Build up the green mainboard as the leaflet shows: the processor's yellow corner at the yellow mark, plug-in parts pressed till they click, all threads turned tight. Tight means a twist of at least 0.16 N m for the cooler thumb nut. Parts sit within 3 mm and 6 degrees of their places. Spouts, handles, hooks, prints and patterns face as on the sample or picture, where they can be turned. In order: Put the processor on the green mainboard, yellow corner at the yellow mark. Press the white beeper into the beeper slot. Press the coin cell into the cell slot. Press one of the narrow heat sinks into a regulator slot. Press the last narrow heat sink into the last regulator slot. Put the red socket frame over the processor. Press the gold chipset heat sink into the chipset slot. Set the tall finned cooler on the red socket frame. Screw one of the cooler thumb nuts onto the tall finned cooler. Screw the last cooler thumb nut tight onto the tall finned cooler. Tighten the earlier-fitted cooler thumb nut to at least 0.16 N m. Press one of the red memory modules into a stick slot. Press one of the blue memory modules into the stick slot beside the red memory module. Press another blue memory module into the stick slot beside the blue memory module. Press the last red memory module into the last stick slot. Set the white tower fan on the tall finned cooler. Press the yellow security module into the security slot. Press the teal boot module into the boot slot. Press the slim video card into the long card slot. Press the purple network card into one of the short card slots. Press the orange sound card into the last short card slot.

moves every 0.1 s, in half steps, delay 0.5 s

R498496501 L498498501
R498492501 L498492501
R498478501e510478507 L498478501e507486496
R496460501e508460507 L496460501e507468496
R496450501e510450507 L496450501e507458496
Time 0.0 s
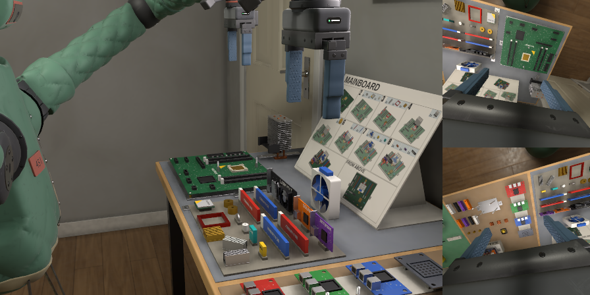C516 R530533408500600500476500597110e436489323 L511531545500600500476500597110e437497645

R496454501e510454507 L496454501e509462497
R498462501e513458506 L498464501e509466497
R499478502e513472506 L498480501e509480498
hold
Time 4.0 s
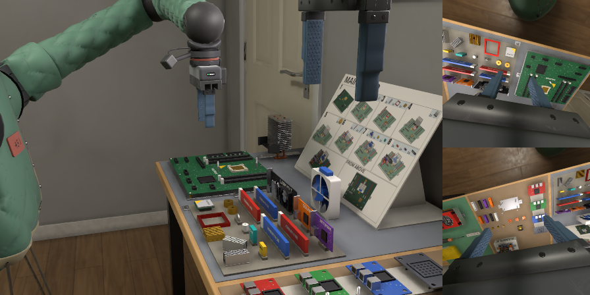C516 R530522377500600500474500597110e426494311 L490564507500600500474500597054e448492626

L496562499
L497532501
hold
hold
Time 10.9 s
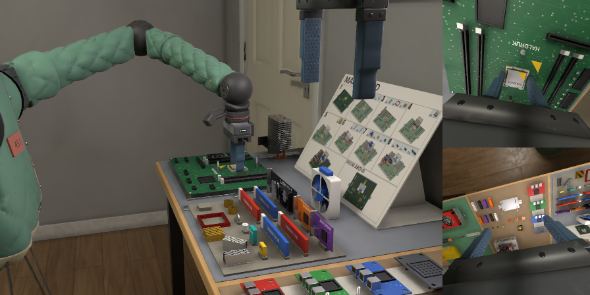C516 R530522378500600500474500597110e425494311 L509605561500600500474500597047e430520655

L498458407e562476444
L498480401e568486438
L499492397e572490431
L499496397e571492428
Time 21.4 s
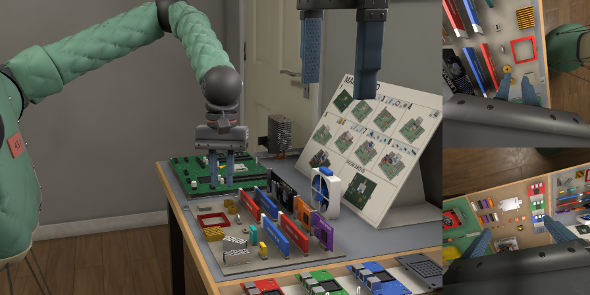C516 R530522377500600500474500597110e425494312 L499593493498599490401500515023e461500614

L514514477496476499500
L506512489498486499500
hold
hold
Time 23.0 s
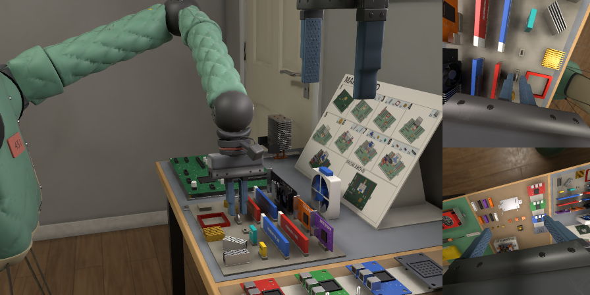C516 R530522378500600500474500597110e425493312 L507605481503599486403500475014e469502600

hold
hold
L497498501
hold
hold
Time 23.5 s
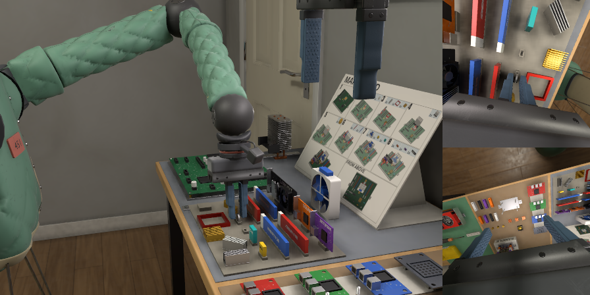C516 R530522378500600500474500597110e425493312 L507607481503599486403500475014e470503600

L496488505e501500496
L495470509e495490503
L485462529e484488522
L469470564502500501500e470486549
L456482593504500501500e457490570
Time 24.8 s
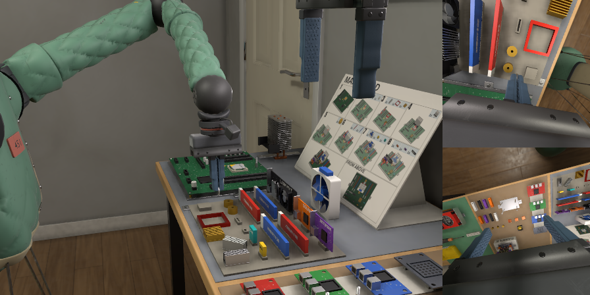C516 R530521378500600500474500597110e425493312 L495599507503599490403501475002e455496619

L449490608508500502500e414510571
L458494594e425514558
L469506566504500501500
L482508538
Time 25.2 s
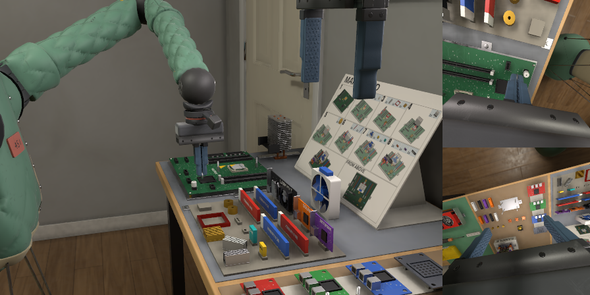C516 R530522378500600500474500597110e425494311 L485598529502600495403501474002e439494637

L491506516
hold
hold
L499496502500500500500
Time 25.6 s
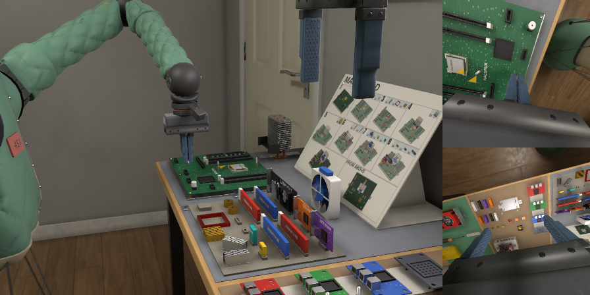C516 R530521378500600500474500597110e425494311 L475597549501600499403501474002e420495652

L499502502
L498510499
L498516499
L497516501
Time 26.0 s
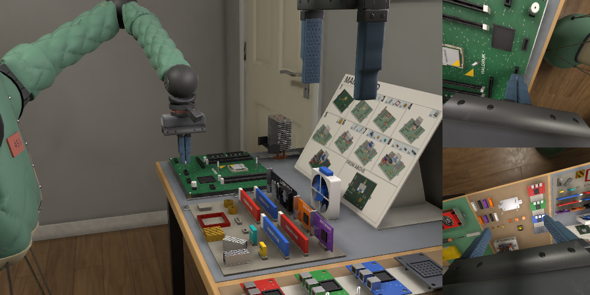C516 R530522377500600500474500597110e425494311 L474598552500600500403500474002e416497655

L497518501
L497520503
L497526503e519510492
L497534503
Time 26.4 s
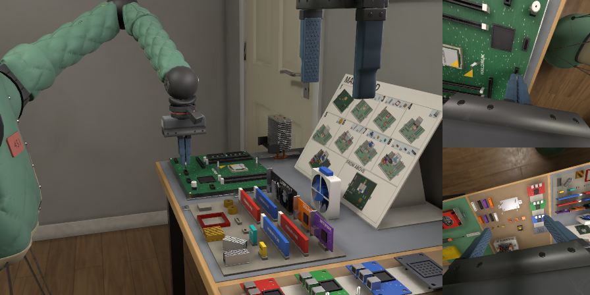C516 R530522378500600500474500597110e425494311 L474600552500600500403500474002e417498655

L497538503
L497538503
L497526503
L497512503
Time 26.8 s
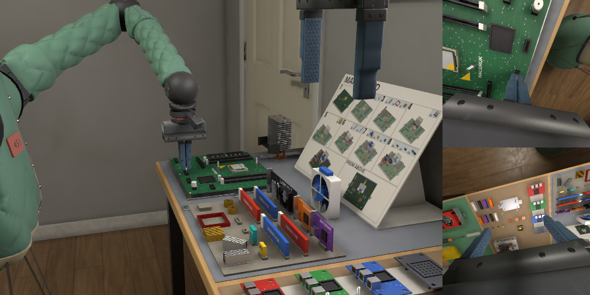C516 R530522377500600500474500597110e425494311 L474603552501600500403501474002e418500655

L495502503
L495496503
L495494503
hold
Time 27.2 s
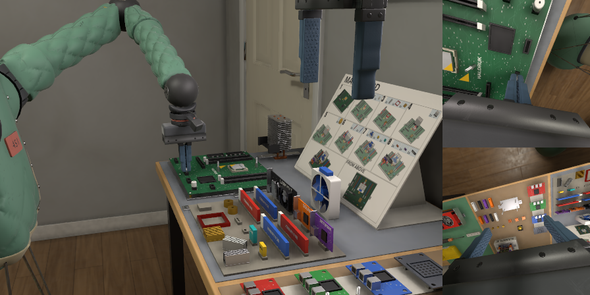C516 R530522377500600500474500597110e426493312 L474604552501600500403501474002e419500655

hold
hold
hold
L497498501500500500500
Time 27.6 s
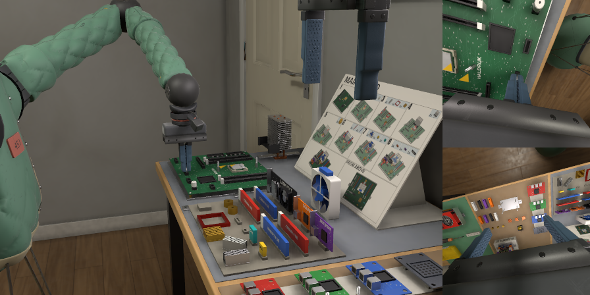C516 R530522378500600500474500597110e426494312 L474604552500600499403500474002e419500655

hold
hold
hold
L497498501
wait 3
L497498501500500500526
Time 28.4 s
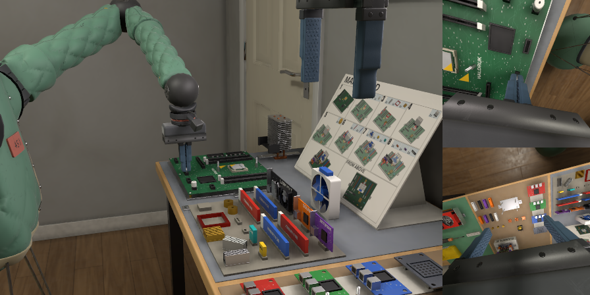C516 R530522378500600500474500597110e425494311 L474604552501600499403501474002e419500655

hold
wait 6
L498494499
L499478496502496501500
L500464485502492501500
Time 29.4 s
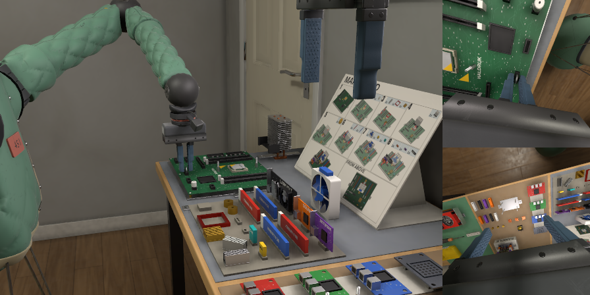C516 R530522378500600500474500597110e425494311 L474604552501600499403501474023e419500655

L511470453500486500500
L519484420498478499500e578474434
L525494403500470500500e594470415
L526496399500466500500e592474408
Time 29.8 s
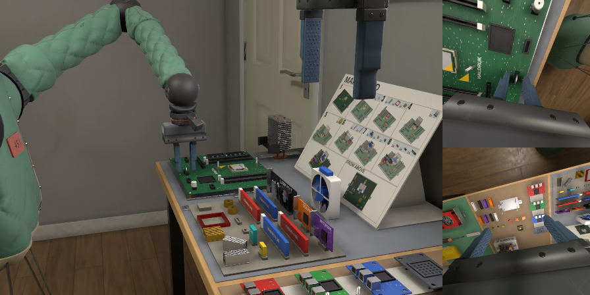C516 R530522378500600500474500597110e425494311 L474603552501600500403500474028e419500655

L525496401498464499500e585482410
L522494406498462499500e576484413
L520494410498462499500e570484411
L522496411498462499500
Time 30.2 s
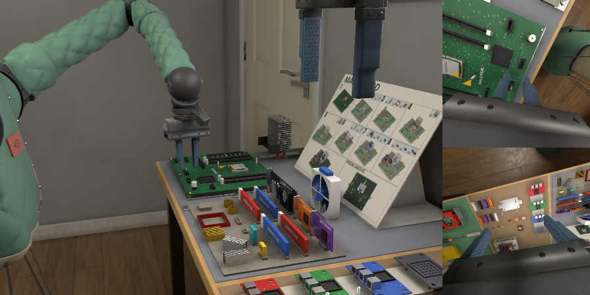C516 R530521377500600500474500597110e425494311 L477598540500600500408500462028e427495648

L521496414500462500500
L520496416500462500500
L520496416499462497500
L520494416499462497500e545490411
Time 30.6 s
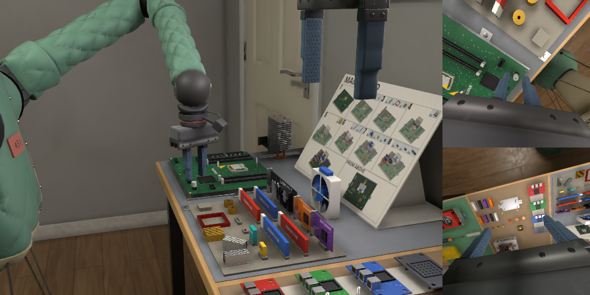C516 R530522378500600500474500597110e425494312 L483598519500600500421500438028e443489629

L520494418498462499500e542490408
L520494418500462500500
L520496416500462500500
L521496414498462499500
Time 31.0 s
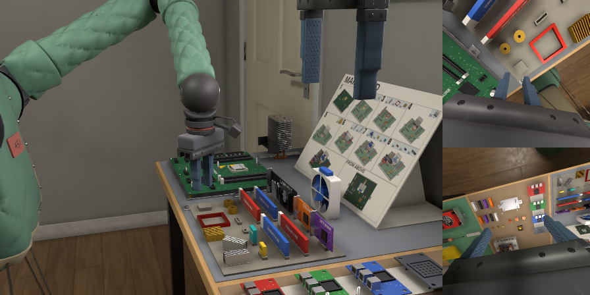C516 R530522377500600500474500597110e425493312 L488598501499600500441500419028e455486611

L522496412498464499500
L522496411498462499500
L524494405501462498500e526502393
L525494401501464498500e523504390
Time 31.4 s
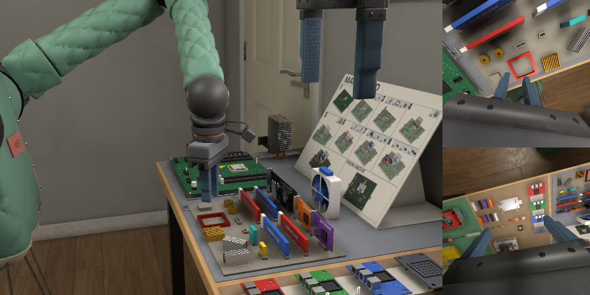C516 R530522377500600500474500597110e425493312 L493597483500600501465500406028e463482593

L525494397498466499500e522512392
L524496405498470499500e520520399
L518504424498476499500
L512510449501484498500
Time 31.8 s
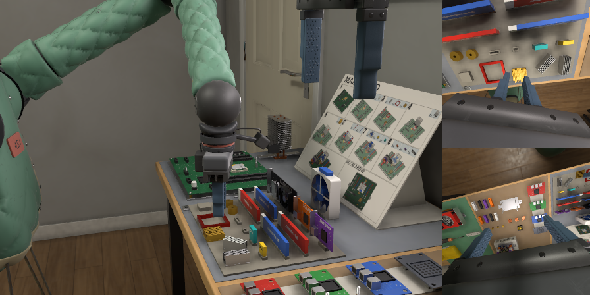C516 R530522378500600500474500597110e425493312 L498597464500600500493500400028e469482575

L505506477
L500500494498498499500
hold
hold
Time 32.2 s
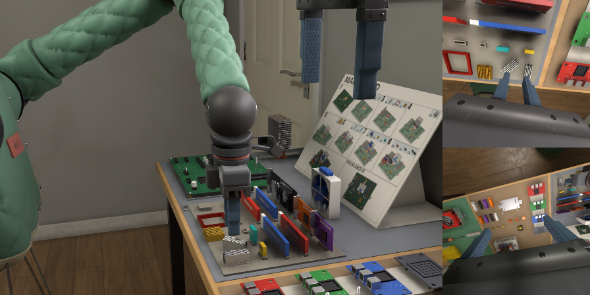C516 R530522377500600500474500597110e425493312 L504597443500600500516500401028e472481553

L497512501501496498500
L496526501501494498500
L496530501500494500500
L496526501500494500500
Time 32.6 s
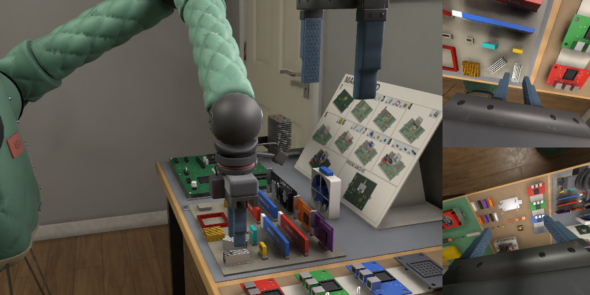C516 R530522378500600500474500597110e425493312 L505598438500600500522500402028e473483546

L497524503500496500500
L495520503
L496510501
hold
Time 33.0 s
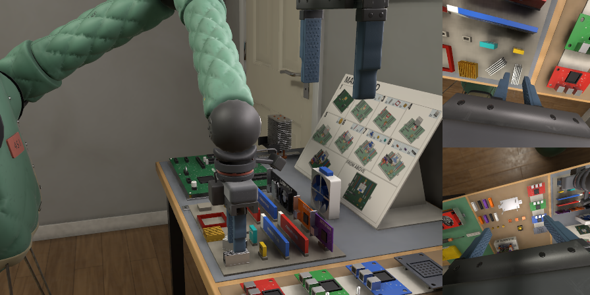C516 R530522377500600500474500597110e425493312 L505602438501600500524500403028e473484545

hold
hold
L499498502500500500472
hold
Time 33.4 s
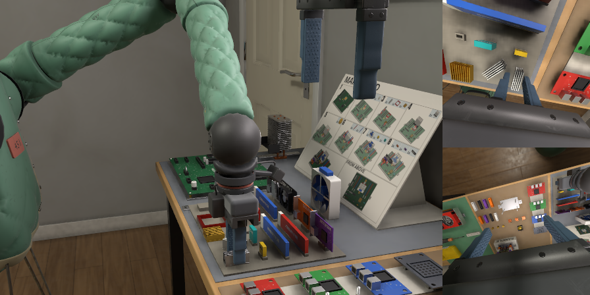C516 R530522378500600500474500597110e425493312 L504607439500600500527500404028e475486544

hold
hold
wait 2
L497482503
L496456505
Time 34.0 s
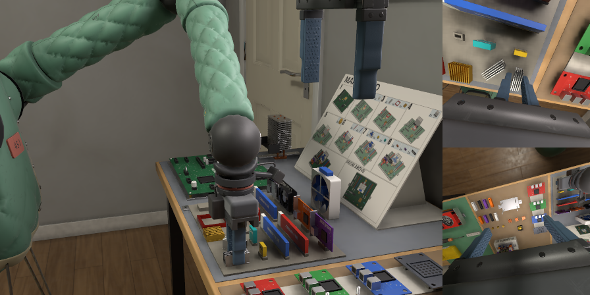C516 R530522378500600500474500597110e425493312 L504607438500600500527500404015e475487543

L498434527
L500430561
L501442590
L500466605
L503484614
L502496614
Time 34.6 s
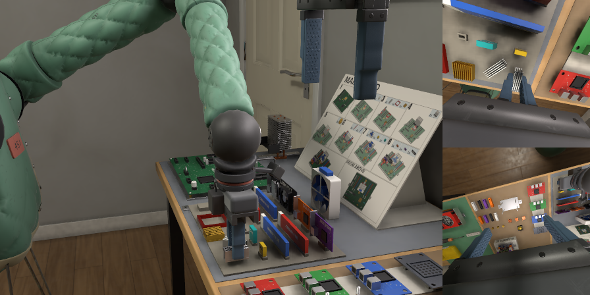C516 R530522377500600500474500597110e425493312 L504604439500600500526500404015e474485545

L503500616
L502502614e477502585
L500500613
L500500613
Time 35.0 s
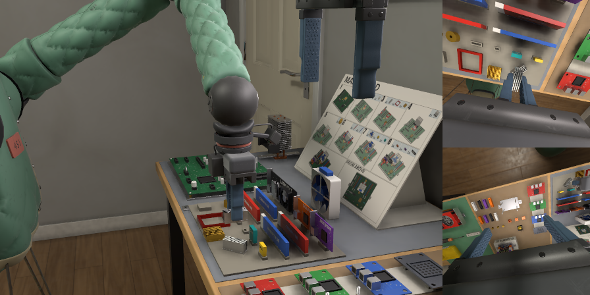C516 R530521378500600500474500597110e425493312 L505593455500600500527500404015e469478562

L502502614
L503502616
L500500618e463512583
L502500614e462512578
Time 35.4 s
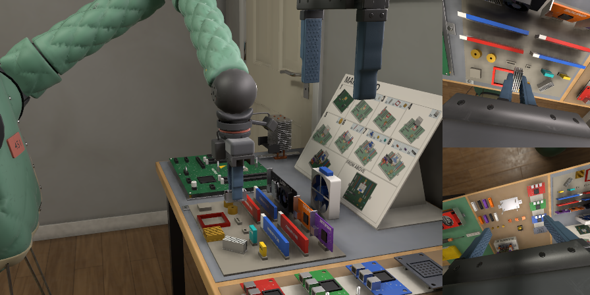C516 R530522377500600500474500597110e425493312 L506593479500600500527500404015e463476582

L502500614e461516578
L502502614e459522577
L500502618e453522575
L500500618e452530577
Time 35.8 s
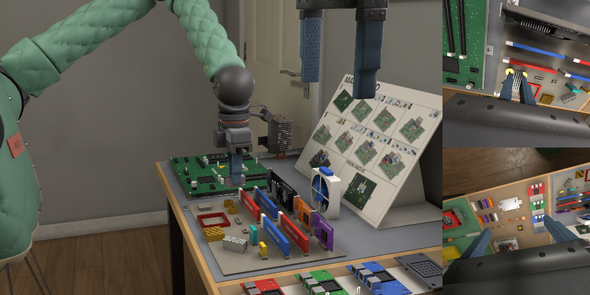C516 R530522378500600500474500597110e425493312 L506594503500600500527500404015e455477602

L501500616e454558590
L501500616e452562590
L502502614e450568585
L503500616e445568579
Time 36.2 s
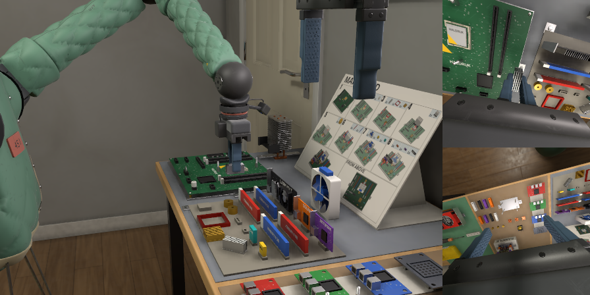C516 R530522378500600500474500597110e425494311 L507594527500600500526500404015e445479620

L501502616
L503500616
L500500611e450548551
L500502611e449560553
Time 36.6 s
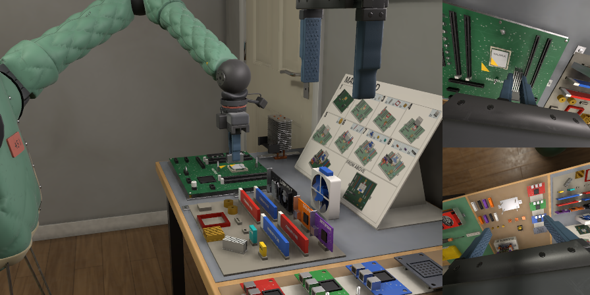C516 R530522378500600500474500597110e425494311 L507595551500600500526500404015e432488639

L500506599
L500512573500502500500
L500512540
L500506515
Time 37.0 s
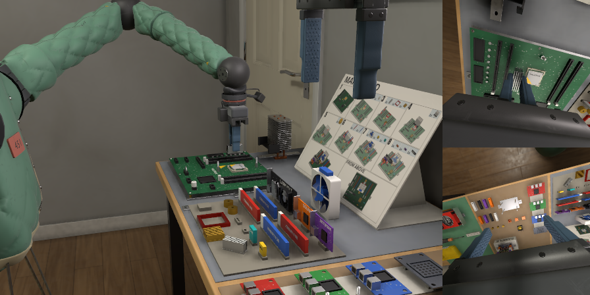C516 R530522378500600500474500597110e425494311 L508596575500600500526500404015e418499655

hold
hold
hold
L497506501
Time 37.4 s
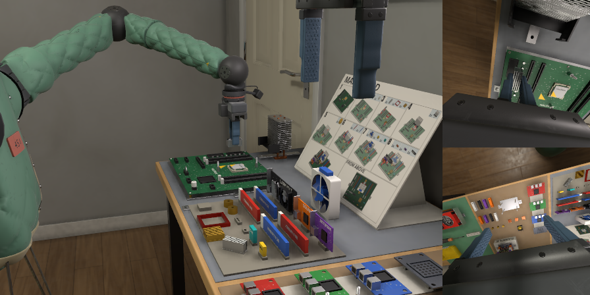C516 R530521378500600500474500597110e425494311 L509598595500600499526499403015e408508664

L497514501
L498518499
L498516499
L497518501
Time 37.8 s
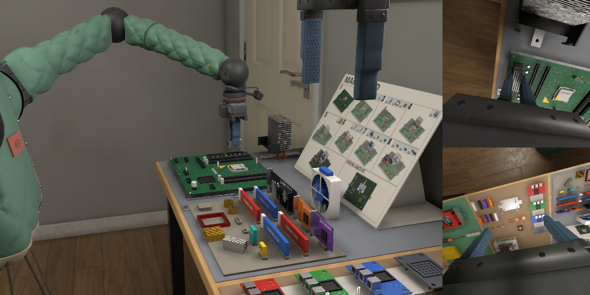C516 R530522377500600500474500597110e425494311 L509599597500600500526500403015e407509665

L497522501
L497528501
L497534501
L497536501
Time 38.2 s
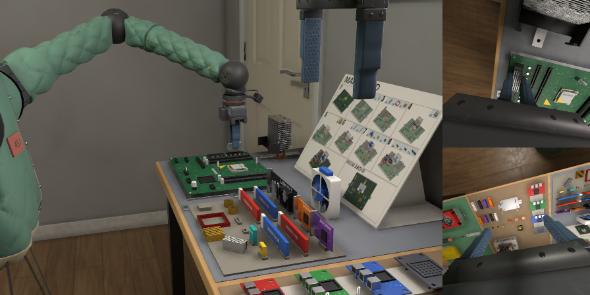C516 R530522378500600500474500597110e425494311 L509601597500600500526500403015e408510665

L497534501
L497522501e513502494
L497510501
L497502501
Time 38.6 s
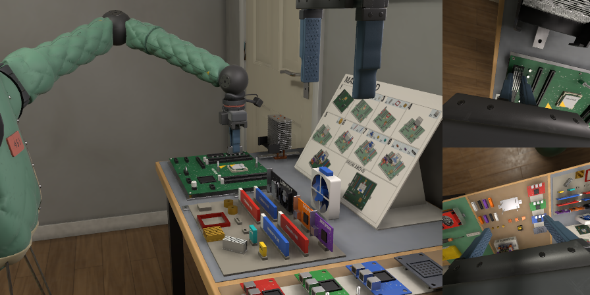C516 R530521377500600500474500597110e425494311 L509604597501600500526500403015e409512665

L497498501
hold
hold
hold
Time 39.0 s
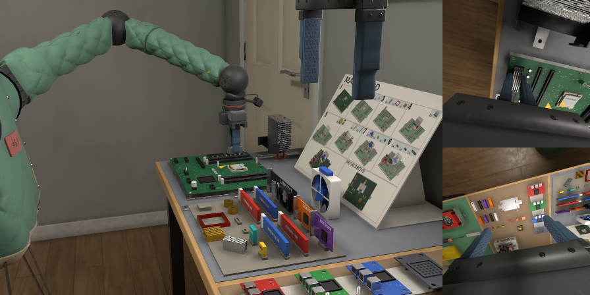C516 R530522378500600500474500597110e426493312 L509604597500600500526500403015e409511665

hold
L497498501500500500513
hold
hold
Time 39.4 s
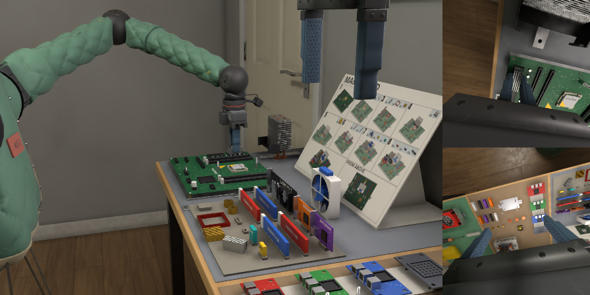C516 R530522378500600500474500597110e426494312 L509604597500600500526500403015e408511665

hold
L498492499
L498472499
L497448495
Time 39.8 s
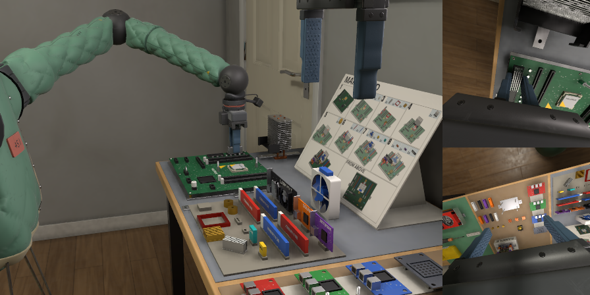C516 R530522378500600500474500597110e425494311 L509604597501600500526500403028e408511665

L496428473500502500500
L496420448500506500500e522462476
L496436421500510500500e540460467
L496458406500512500500e553468460
L495478398500514500500e563476455
